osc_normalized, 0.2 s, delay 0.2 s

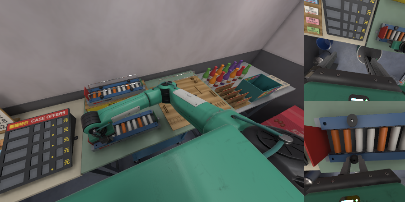R 400 123 897, 1 0 -100, 12 -99 0, 24. L 352 414 1173, 0 0 -100, 0 -100 0, 110. Base. Head -22 50. Camera 126 -26 1476, 59 -24 -77, -37 -93 0

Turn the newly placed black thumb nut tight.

[0.000, 0.001, 0.000, -0.003, 0.010, -0.673, 0.72, 0.000, 0.000, 0.000, 0.000, 0.000, 0.000, -1.00, 0.000, 0.000, 0.000, 0.000, 0.000]
